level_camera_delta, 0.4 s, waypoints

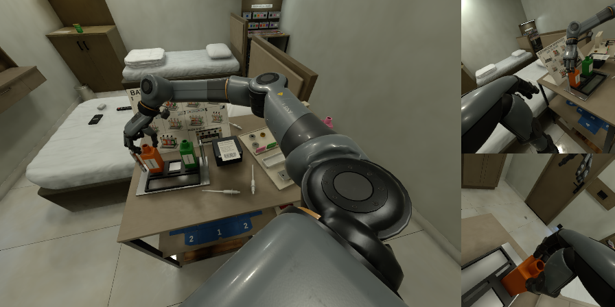R -317 413 405, -1 100 -1, -88 -1 -48, 41, tips 17 18 124, 26 75 125, 6 75 124, -13 40 66. L -629 261 150, 34 94 6, -15 11 -98, 96, tips 17 13 122, 29 -106 123, 6 -107 125, -18 -107 121. Base. Head -38 48. Camera 565, 0 74 67, 100 0 0

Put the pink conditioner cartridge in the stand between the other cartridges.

R504479500500500500501t500499500i500500500m500501500r500500500 L500500500t500500500 B500500500
